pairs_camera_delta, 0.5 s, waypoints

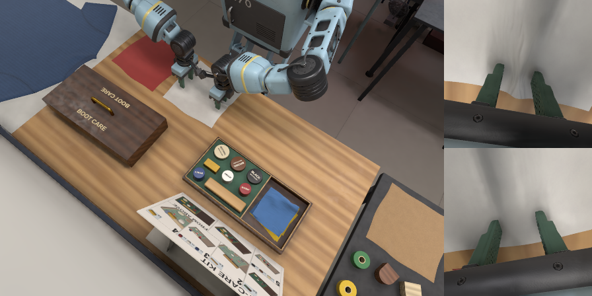R -150 -284 1175, -6 42 91, -57 73 -37, 47. L -3 -187 1139, -5 42 91, 58 -73 37, 38. Base. Camera 969, 6 -42 -91

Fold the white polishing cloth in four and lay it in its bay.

R: position x=+0 y=+1 z=+3 rotation rx=-0.7 ry=+0.1 rz=+0.0 | L: position x=+0 y=+2 z=+2 rotation rx=-0.2 ry=-0.3 rz=+0.2 grip=+8
